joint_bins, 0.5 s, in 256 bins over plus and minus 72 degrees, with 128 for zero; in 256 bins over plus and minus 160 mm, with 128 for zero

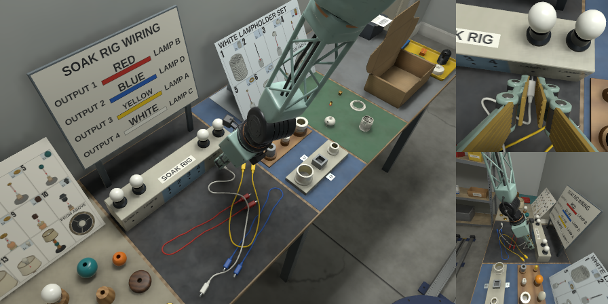R joints -18 52 111 37 -14 -21, 879 219 62, 49 0 -87, 0 -100 0, 12. Torso joints 155. Base. Camera 375 679 944, 46 -44 -78, -69 -72 0

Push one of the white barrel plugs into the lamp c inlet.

129 129 124 132 130 123 0 128 128 128 128
